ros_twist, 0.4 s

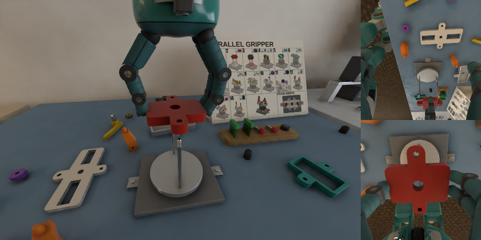R 375 -40 174, 1 0 -100, 0 -100 0, 79, tips 0 -52 146, 12 44 146, -12 44 147. L 344 253 225, 0 -30 -95, 100 -7 3, 126, tips 0 75 145, 12 -74 147, -12 -74 147. Base. Head -9 30. Camera 197 -15 252, 85 -14 -51, -16 -99 0

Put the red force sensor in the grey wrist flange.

right_twist: {linear: {x: 0.001, y: -0.001, z: -0.034}, angular: {x: 0.00, y: 0.00, z: 0.00}}
right_gripper: {position: 0.064}
right_thumb: {thumb_x: 0.000, thumb_y: 0.000, thumb_z: 0.000}
right_index: {index_x: 0.000, index_y: 0.000, index_z: 0.000}
right_middle: {middle_x: 0.000, middle_y: 0.000, middle_z: 0.000}
left_twist: {linear: {x: 0.000, y: 0.000, z: 0.000}, angular: {x: 0.00, y: 0.00, z: 0.00}}
left_gripper: {position: 0.126}
left_thumb: {thumb_x: 0.000, thumb_y: 0.000, thumb_z: 0.000}
left_index: {index_x: 0.000, index_y: 0.000, index_z: 0.000}
left_middle: {middle_x: 0.000, middle_y: 0.000, middle_z: 0.000}
cmd_vel: {linear: {x: 0.000, y: 0.000}, angular: {z: 0.000}}
head: {pan: 0.00, tilt: 0.00}
